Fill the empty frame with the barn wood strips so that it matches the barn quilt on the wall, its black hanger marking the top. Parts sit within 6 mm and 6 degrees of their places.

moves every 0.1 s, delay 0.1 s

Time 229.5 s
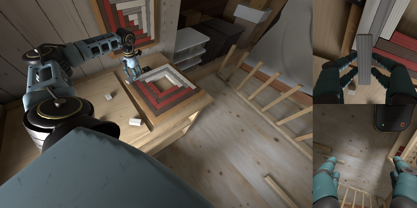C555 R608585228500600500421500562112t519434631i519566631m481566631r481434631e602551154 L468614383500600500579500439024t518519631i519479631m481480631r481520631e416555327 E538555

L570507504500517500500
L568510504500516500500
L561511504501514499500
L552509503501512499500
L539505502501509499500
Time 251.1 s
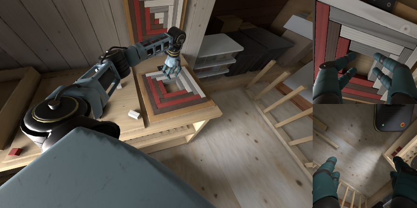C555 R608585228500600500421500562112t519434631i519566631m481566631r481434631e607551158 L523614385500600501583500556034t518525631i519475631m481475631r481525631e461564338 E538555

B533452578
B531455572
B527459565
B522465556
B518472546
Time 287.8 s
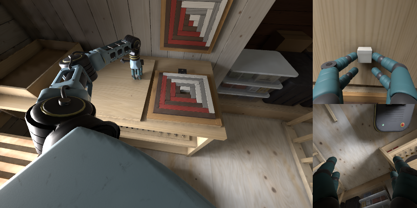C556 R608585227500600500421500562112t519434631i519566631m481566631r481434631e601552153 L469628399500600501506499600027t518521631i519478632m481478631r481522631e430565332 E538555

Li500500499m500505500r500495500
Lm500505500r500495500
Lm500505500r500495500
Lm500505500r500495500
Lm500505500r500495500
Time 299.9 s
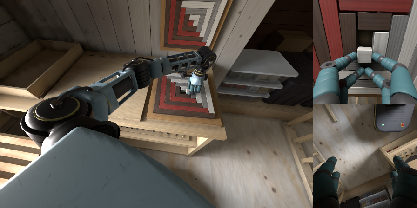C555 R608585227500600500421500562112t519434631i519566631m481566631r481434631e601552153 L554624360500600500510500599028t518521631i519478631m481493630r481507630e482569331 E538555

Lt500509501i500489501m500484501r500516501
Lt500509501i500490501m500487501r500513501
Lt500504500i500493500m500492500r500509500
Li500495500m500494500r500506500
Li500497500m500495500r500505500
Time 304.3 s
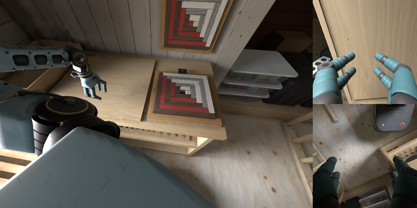C555 R609585227500600500421500562112t519434631i519566631m481566631r481434631e602552153 L418616348501600500527500596040t518528631i519472631m481472631r481528631e393527284 E538555

L427499492
L427499492500503501500
L427499492500503501500e496510492
L428499492500503501500e495514496
L428500492500503501500
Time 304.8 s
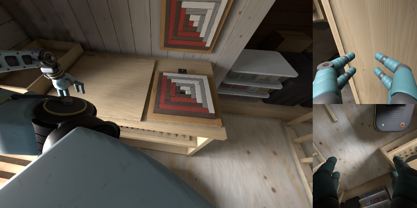C555 R609585227500600500421500562112t519434631i519566631m481566631r481434631e602552153 L385616346501600500531500595040t518528631i519472631m481472631r481528631e391528276 E538555

L428500492
L428502492500503501500
L430502493
L437502494500503501500
L447502495
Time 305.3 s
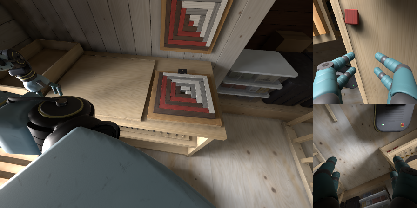C555 R609585227500600500421500562112t519434631i519566631m481566631r481434631e602552153 L358616343501600500535500594040t518528631i519472631m481472631r481528631e390534279 E538555

L460501496
L472500497501501502500
L484499499
hold
hold
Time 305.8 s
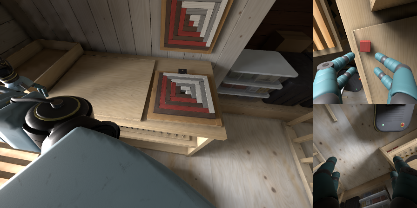C555 R609585227500600500421500562112t519434631i519566631m481566631r481434631e602552153 L341617342501600500536500593040t518528631i519472631m481472631r481528631e390541286 E538555

hold
L501501499
L500509499
L499517499
L499522499
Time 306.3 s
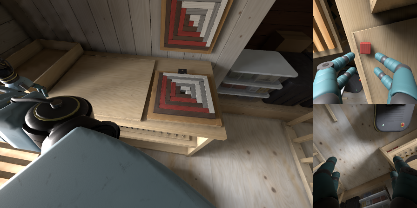C555 R609585227500600500421500562112t519434631i519566631m481566631r481434631e602552153 L341618342500600500537500593040t518528631i519472631m481472631r481528631e390542286 E538555

L499523500
L500521499
L500517499
L501511499
hold
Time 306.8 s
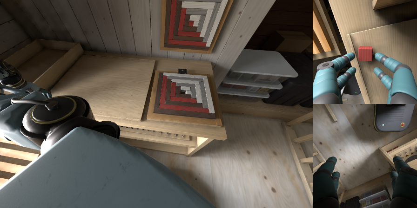C555 R609585227500600500421500562112t519434631i519566631m481566631r481434631e602552153 L340628342500600500537500593040t518528631i519472631m481472631r481528631e391546289 E538555

hold
Lt500495500i500505500m500506499r500494499
hold
Lm500505500r500495500
Lt500496500i500504500m500504500r500496500
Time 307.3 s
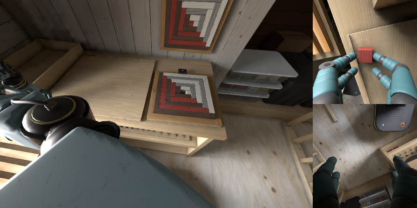C555 R609585227500600500421500562112t519434631i519566631m481566631r481434631e602552153 L340628342500600500537500593032t518524631i519476631m481477631r481524631e391547290 E538555

Lt500496500i500504500m500504500r500496500
Lt500496500i500504500m500505500r500495500
Lt500501500i500499500m500504500r500496500
Lm500504500r500496500
Lm500504500r500496500
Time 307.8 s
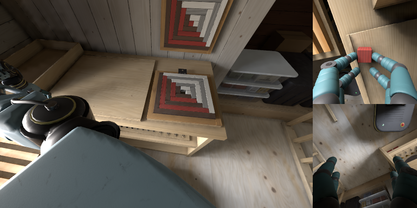C555 R609585227500600500421500562112t519434631i519566631m481566631r481434631e602552153 L340628342500600500537500593029t518522631i519477631m481483631r481517631e391547290 E538555

Lm500504500r500496500
Lm500504500r500496500
Lm500504500r500496500
Lm500504500r500496500
Lm500504500r500496500
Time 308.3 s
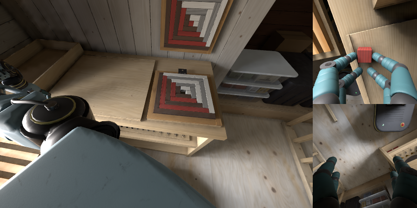C555 R609585227500600500421500562112t519434631i519566631m481566631r481434631e602552153 L340628342500600500537500593029t518522631i519477631m481488631r481512631e391547290 E538555

Lm500504500r500496500
Lm500504500r500496500
Lm500504500r500496500
Li500501500m500501500r500499500
Lt500494499i500509498m500507497r500493497
Lt500495500i500504500m500503500r500497500
Lt500499500i500501500m500502499r500498499
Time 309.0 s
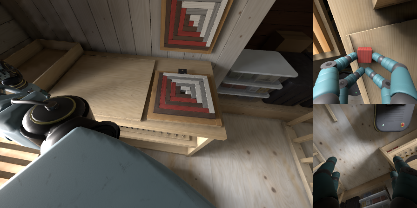C555 R609585227500600500421500562112t519434631i519566631m481566631r481434631e602552153 L340628342500600500537500593026t518521631i519479631m481494631r481507631e391547290 E538555

Lt500495498i500509497m500509496r500491496
Lt500490496i500517494m500516491r500484491
Lt500488496i500520493m500519490r500481490
Li500520493m500519490
hold
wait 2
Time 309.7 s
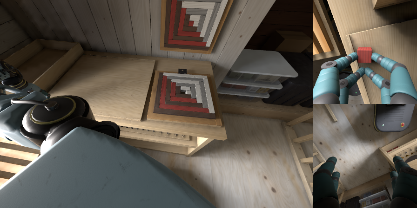C555 R609585227500600500421500562112t519434631i519566631m481566631r481434631e602552153 L340628342500600500537500593024t518520630i519479631m481495630r481506630e391547290 E538555

hold
L501500498
hold
hold
L501499498
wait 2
L501490498
L503480498
L511469499e497484488
L522465500
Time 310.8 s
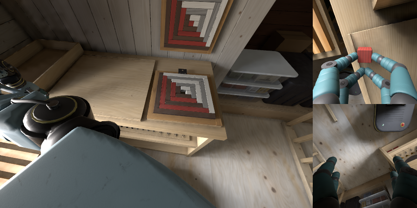C555 R609585227500600500421500562112t519434631i519566631m481566631r481434631e602552153 L341625342500600500537500593024t518520630i519480631m481495630r481506631e391545288 E538555

L540469502500499500500
L555478504
L567488505500498499500
L572495505500497498500e503480486
L573498505500497498500e503484492
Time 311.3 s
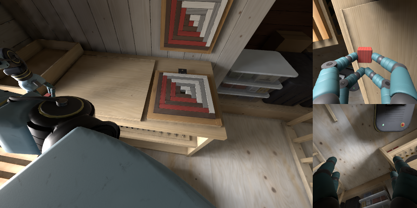C555 R609585227500600500421500562112t519434631i519566631m481566631r481434631e602552153 L359615344499600500535500594024t518520630i519480631m481495630r481506631e390533279 E538555

L573500505500497498500e503488497
L573500505500497499500
L573500505
L573500505500497499500
L573500505
